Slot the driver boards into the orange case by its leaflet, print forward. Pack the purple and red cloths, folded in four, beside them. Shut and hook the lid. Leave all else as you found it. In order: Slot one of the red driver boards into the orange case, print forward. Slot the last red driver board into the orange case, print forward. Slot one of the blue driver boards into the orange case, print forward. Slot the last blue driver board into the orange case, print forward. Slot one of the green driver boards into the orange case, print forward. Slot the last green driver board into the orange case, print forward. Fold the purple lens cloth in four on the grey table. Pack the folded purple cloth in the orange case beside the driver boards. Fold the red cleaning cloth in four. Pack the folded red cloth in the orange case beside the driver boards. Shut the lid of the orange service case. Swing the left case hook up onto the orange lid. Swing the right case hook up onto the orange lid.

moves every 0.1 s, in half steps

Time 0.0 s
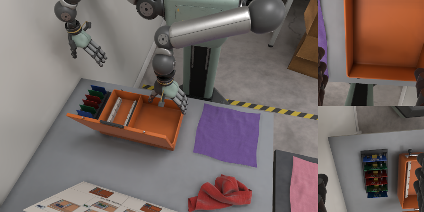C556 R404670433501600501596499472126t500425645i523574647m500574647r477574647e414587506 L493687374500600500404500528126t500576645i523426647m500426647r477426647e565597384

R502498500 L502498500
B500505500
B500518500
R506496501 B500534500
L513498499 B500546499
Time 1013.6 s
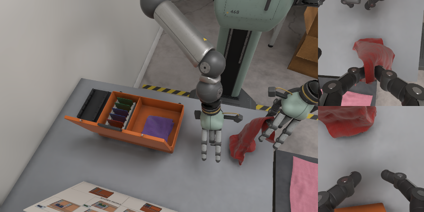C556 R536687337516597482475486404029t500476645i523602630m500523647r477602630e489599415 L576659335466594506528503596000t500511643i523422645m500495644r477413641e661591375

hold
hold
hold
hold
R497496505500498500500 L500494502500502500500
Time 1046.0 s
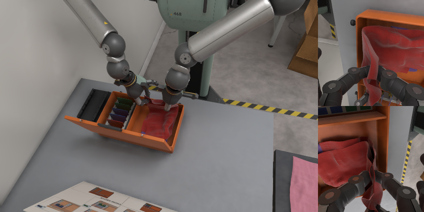C556 R470689384528595513527479594000t500492645i523577645m500506648r477578645e412589436 L494688376483595526472521406000t500512643i523422645m500496644r477413641e572582382

R492508473 L494510474500500498500e484524490
R492510472500500502500 L494512472
R492512472 L492512472499500498500
R492512473499500504500 L492514473496500499500
R492516473497500505500 L492518473494500501500e483524492
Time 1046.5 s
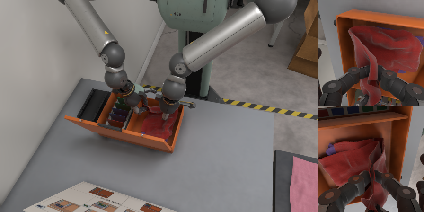C556 R468692376527596512528480594000t500492645i523577645m500506648r477578645e416591431 L491692368484596525472520406000t500512643i523422645m500496644r477413641e567586381

R493520476493500504500 L493520476492500500500e488530489
R493522476489500504500 L493522476489500502500
R493522476488500506500 L493524478487500503500
R495522478488500507500e500520490 L495524478485500503500
R496522481486500507500e494528492 L496524481485500503500e494522492
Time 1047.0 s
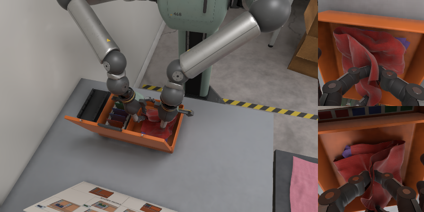C556 R466699369522597503528491595000t500492645i523577645m500506648r477578645e418595428 L489699361483597514472509404000t500512643i523422645m500496644r477413641e565591379

R494522480484500507500e493526494 L496526483485500503500e499530487
R494522482486500507500 L496524483485500503500
R495520485486500505500 L496524483485500503500
R497520487488500506500 L495522486487500503500
R496520489490500506500 L496520489489500502500
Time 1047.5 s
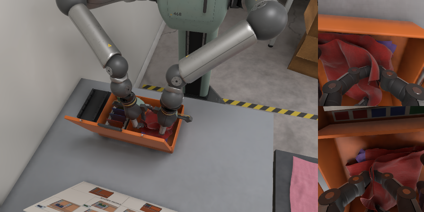C556 R464705364517598491528504596000t500492645i523577645m500506648r477578645e416599428 L487706356481598502472496404000t500512643i523422645m500496644r477413641e564596377

R498518489491500504500 L498518489490500500500
R498516491493502504500 L500516492492500500500
R497512493495502505500 L499512494494500501500e497518495
R501506496 L499506496
hold
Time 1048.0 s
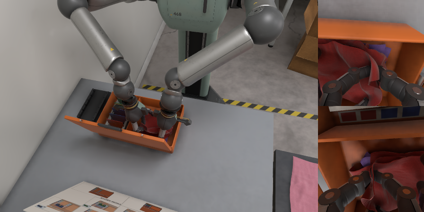C556 R464709361514598487528509595000t500492645i523577645m500506648r477578645e417602426 L487709353481598497472491404000t500512643i523422645m500496644r477413641e563599377

L501498502
hold
Rm500465477
Rt500514492i500507497m500474484r500506497 Lt500488494i500494497m500516491r500496497
Rt500501498i500517491m500494494r500517490 Lt500498499i500486492m500501499r500492494
Rt500491500i500515491m500508498r500517490 Lt500505501i500477485m500490502r500486489
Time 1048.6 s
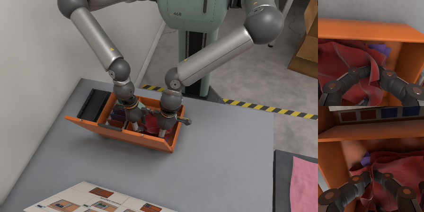C556 R464708361514598487528509595000t500492644i523585642m500507648r477584642e417602426 L487709353481598497472491404000t500512643i523417643m500495644r477412641e563599377

Rt500490500i500513491m500510498r500513491 Lt500506502m500488503r500486489
Rt500489501i500510492m500510499r500512491 Lt500507502i500488491m500488503
Rt500494500i500510492m500506500 Lt500504501m500494501r500494495
Rt500498500m500501500 Lt500501500m500499500r500494495
Rm500499501 Lr500496496
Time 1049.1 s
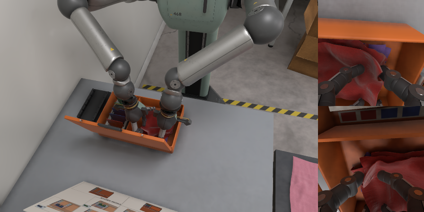C556 R464708361514598487528509595018t500481645i523602630m500517646r477602629e417602426 L487709353481598497472491404018t500518645i523397629m500483647r477401633e563599377

Ri500501499 Lr500496496
Rt500501500
hold
hold
L502498500
R499494496493500503500 L501496496493500503500
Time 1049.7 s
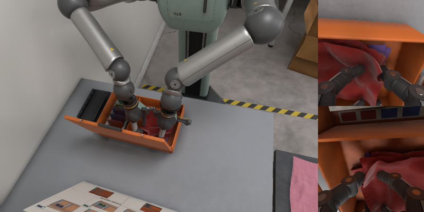C556 R464708361514598487528509595016t500482645i523602629m500516647r477602630e417602426 L487709353481598497472491404017t500518645i523397629m500484647r477398629e563599377

R496490489487500503500 L498490489486500505500
R497484485483500504500 L497484487483500504500
R497480487482500506500 L497480485483500504500
R496472489485500505500 L497474487485500505500
R498468491489500504500 L498468489488500506500
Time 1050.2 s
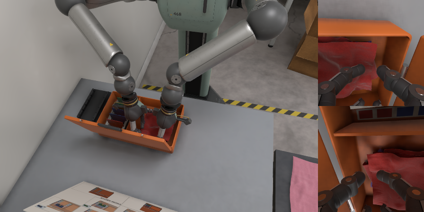C556 R462704357510596473528523593016t500482645i523602629m500516647r477602630e414599429 L486705349477596483473477407017t500518645i523397629m500484647r477398629e564596377

R499464496 L503464497
R500460502499500498500e500478510 L504460499500500502500
R499458506501498496500 L507458504504500501500
R498458510503498497500 L511460507506500501500
R501460515507500496500 L514460511508502502500
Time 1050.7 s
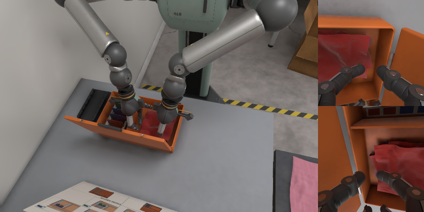C556 R461694358512595472527524593016t500482645i523602629m500516647r477602630e413594433 L487695349475595483473476407017t500518645i523397629m500484647r477398629e569590379

R501462521508500494500 L517462516508502500500
R500464527508500494500 L520462519510500500500
R499464533509498496500 L523464526510500500500
R499464531507498496500 L523466526508500500500e523480507
R501466531507500496500 L523466524508500500500e522478509
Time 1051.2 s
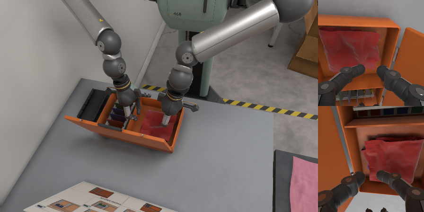C556 R461685365517596479528516595016t500482645i523602629m500516647r477602630e410589439 L492685354474596491472484405017t500518645i523397629m500484647r477398629e577585380

R499470531505500495500 L524468520506500499500
R496470528 L522470520506502501500
R496472526503500497500 L523472518
R497474524503500497500 L523474518504500501500
R497476524 L523476516504500501500
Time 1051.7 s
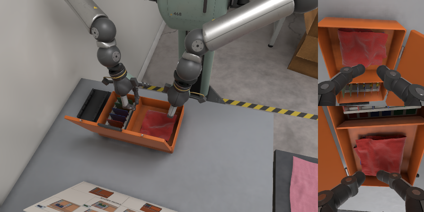C556 R460677372520596482528512595016t500482645i523602629m500516647r477602630e406587446 L497678359474596496472488405017t500518645i523397629m500484647r477398629e585580382

R495476523500500498500 L521478515
R497480522 L519482515501500502500
R496484516500500498500 L516484512
R500492510 L511490507
hold
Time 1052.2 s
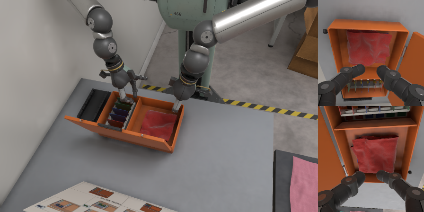C556 R459673376522596482528511595016t500482645i523602629m500516647r477602630e403586450 L502673362472596497472489405017t500518645i523397629m500484647r477398629e591579384

hold
hold
R501498502 B499500500
B490500500
L501498502 B476500500
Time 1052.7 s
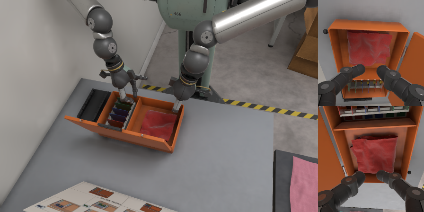C556 R459673377522596483528511595016t500482645i523602629m500516647r477602630e404586452 L502674363472596498472490405017t500518645i523397629m500484647r477398629e591578385

B463500500
B459500500
B466500500
B483500500
hold
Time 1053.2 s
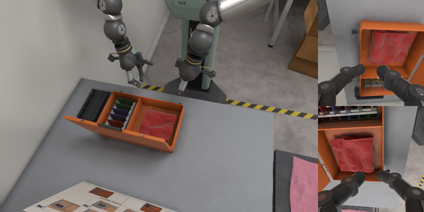C556 R465671396521596481528512595016t500482645i523602629m500516647r477602630e409586468 L507672382472596496472488405017t500518645i523397629m500484647r477398629e596579402

hold
hold
hold
hold
hold
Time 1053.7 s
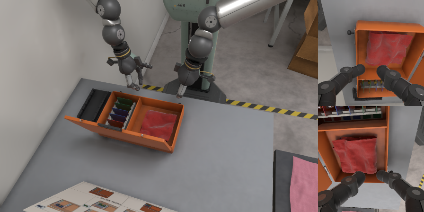C556 R464673393522596483528511595016t500482645i523602629m500516647r477602630e408586467 L507673379472596497472489405017t500518645i523397629m500484647r477398629e596578401

hold
hold
hold
hold
Rt500494503i500497503m500506502r500498502
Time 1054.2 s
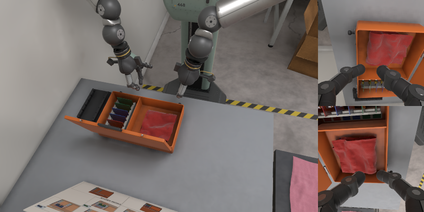C556 R464673393522596483528511595016t500482645i523602629m500516647r477602630e408586467 L506674379472596498472490405017t500518645i523397629m500484647r477398629e595579401

Rt500480505i500489508m500522504r500491507
Rt500457505i500479514m500536504r500481513
Rt500449499i500476514m500547499r500475514
Rt500461496i500481510r500480510
Rm500524495
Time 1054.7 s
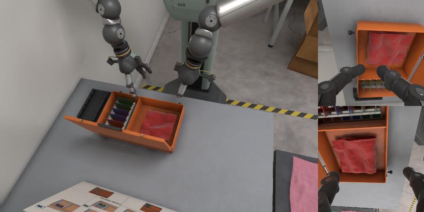C556 R464673393522596483528511595109t500436649i523579644m500562650r477578645e408586467 L507673379472596497472489405017t500518645i523397629m500484647r477398629e596579401

Rt500487495
Rm500506498
Rt500497498i500498500m500501499r500498500
R500496500t500503499i500495500m500496499r500495500 L504498501
R500492498500500502500t500507500i500492500m500493500r500492500 L506498501
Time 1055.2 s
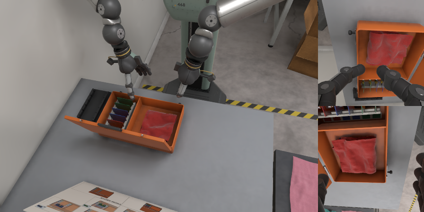C556 R464673393522596483528511595126t500427645i523572647m500571647r477572646e408586467 L507673379472596497472489405017t500518645i523397629m500484647r477398629e596579401

R501488496t500509500i500491500m500491500r500490500 L510500502501498502500
R500482492499500504500t500510500i500490500m500490500r500489500 L514502503503496505500
R499476485499502506500t500509500i500490500m500489500r500489500 L520504503503496505500
R498470481498502508500t500508500i500489500m500489500r500489500 L524504503504496507500
R497464479498500508500t500506500i500489500m500489500r500489500 L526506504506496510500
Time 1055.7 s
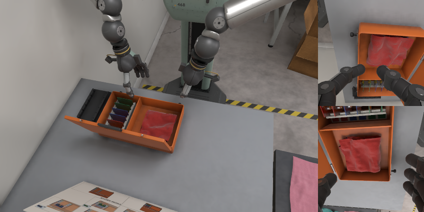C556 R463668390517597482529513595098t500440646i523556647m500556647r477555647e411582466 L510674379469595499475491404017t500518645i523397629m500484647r477398629e602581401

R496460474498500510500t500506499i500488500m500489500r500489500 L530506503506494510500
R494460472498502510500t500507499i500488500m500489500r500489500 L532508503506494510500
R495462470498502510500t500508499i500488500m500489500r500488500 L530508505506494510500
R493464470498502510500t500509500i500489500m500489500r500488500 L530508505506494510500
R491464469497502512500t500510500i500489500m500488500r500488500 L530510505506494508500
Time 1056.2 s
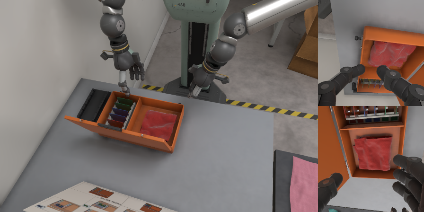C556 R461658381509598480529517594073t500449645i523539647m500539647r477539647e419576462 L518677380460592502482494402017t500518645i523397629m500484647r477398629e616587401

R491466469497500512500t500510500i500495500m500495500r500495500 L529512507506494508500
R493468470498500510500t500510500i500495500m500495500r500495500 L527510508506494510500
R493472468498502510500t500510500m500497500e542480479 L527510508506494510500
R490472465498502510500t500511500r500498500 L527512508506494510500
R489474467498502510500t500504499i500496499m500496499r500497499 L524514510504494511500
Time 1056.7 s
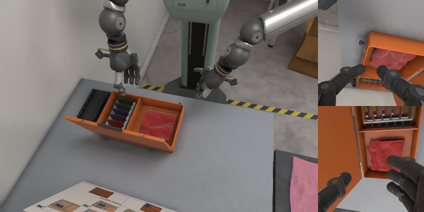C556 R459650372500598478528521594051t500463645i523532647m500532647r477531647e429571457 L525680382452588505487499401017t500518645i523397629m500484647r477398629e628593404

R489478467498502510500t500501500i500499500m500499500r500499500 L522514509504494511500
R490480465496502509500t500502500 L521514509502494511500
R490480465496500507500t500505500i500498500m500498500r500499500 L520514511502496511500
R487482466495500505500t500511498i500495499m500495499r500495499 L522516513501496513500e543542518
R488482464493500503500t500501500i500501500m500501500r500501500 L522516513499494512500e544544521
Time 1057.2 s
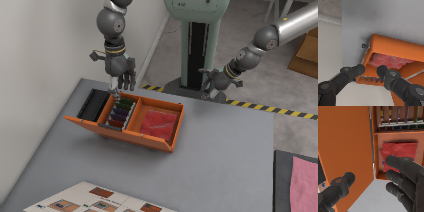C556 R456644362493597475527526593042t500469645i523529646m500529647r477529646e438569452 L531685384443582504492500400017t500518645i523397629m500484647r477398629e640602408

R486482462493500503500t500499500i500502500m500502500 L522518513499494512500
R486484462t500497501 L520516513499496512500
R486486462496500501500 L519518515502496511500
R487486458493500503500 L519520515502494511500
R485486458493500503500 L517522514501494513500e535542527
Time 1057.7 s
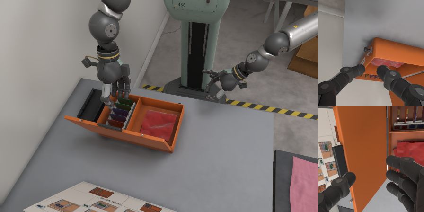C556 R453640350491595471527530591045t500468645i523530646m500530647r477530646e445572446 L537690387434575501498499400017t500518645i523397629m500484647r477398629e650612416

R487488460493500503500 L517520514499494512500e532546530
R486490464493500503500 L515520514500496510500e527530525
R487494468e525530471 L513516513500496508500
R488492473496500501500 L507512512500496508500
R492500482 L507512512501498506500
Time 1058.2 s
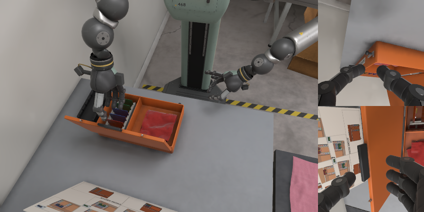C556 R450639339490594467526535590045t500468645i523530646m500530647r477530646e452577439 L541695390427569498502500400017t500518645i523397629m500484647r477398629e657620423

R495496486496500501500 L504506507
R495498495 L503504507500500502500
hold
hold
hold
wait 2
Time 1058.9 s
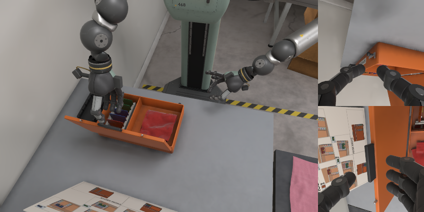C556 R449638337490593465526536589045t500468645i523530646m500530647r477530646e453578438 L541696391426567498502500400017t500518645i523397629m500484647r477398629e659622425

hold
R497500505 L498498501
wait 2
L497498503
hold
Rt500501500
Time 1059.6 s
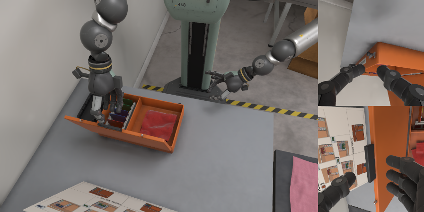C556 R449638337490593465526536589045t500468645i523530646m500530647r477530646e453578438 L541696391426567498502499400017t500518645i523397629m500484647r477398629e658621424

R497504503t500504499i500498500m500498500r500498500
R498510501t500502500
R496518499t500502500i500499500m500499500r500499500
R497520497t500507498i500496499m500496499r500496499
R497522497t500502500i500498500m500498500r500498500
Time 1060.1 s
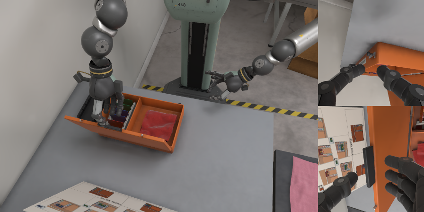C556 R448642336490593465526536590037t500473644i523528646m500528646r477528646e452579437 L541696391426567498502499400017t500518645i523397629m500484647r477398629e658621424

R497522497t500504500i500496500m500495500r500496500
R497522497t500503501i500496501r500496501
R497522497m500496500
R497524497t500504500i500496500m500495500r500496500e502528484
R496522499t500504500i500495500r500495500e500528484
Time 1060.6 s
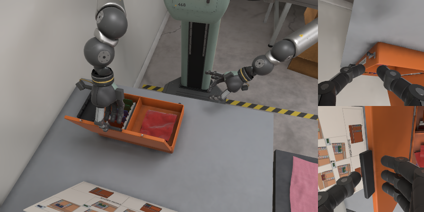C556 R448649334490593465526536590028t500476645i523523647m500522646r477523647e451583435 L541696391426567498502499400017t500518645i523397629m500484647r477398629e658622424

R496514499t500504500i500495500m500496500r500495500
R498508501t500499500i500495500m500496500r500495500 L500498502
Rt500506498i500497499m500497499r500497499
Rt500513496i500494498m500494498r500494498
Rt500520493i500491497m500491497r500492497
